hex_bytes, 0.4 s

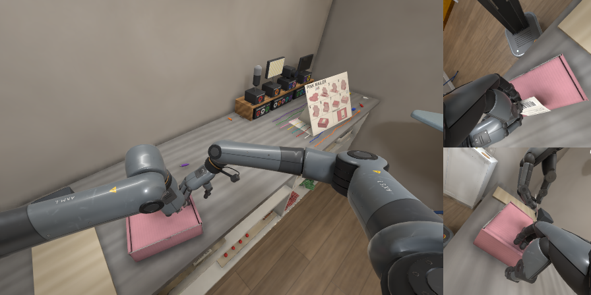R -92 590 409, -10 99 -2, -93 -10 -37, 51, tips 17 13 123, 27 81 125, 6 80 125, -16 81 121. L -170 490 340, -28 70 66, -55 -68 49, 0, tips 20 -47 121, 25 -58 122, 6 -66 124, -15 -70 121. Base. Camera 1476, 0 65 76, 100 0 0

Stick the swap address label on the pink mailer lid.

7FD8068008008008006E58008008008008008008008118048008008008976C28FA8117DA792FFF800800800800800800800800800800800800800800800
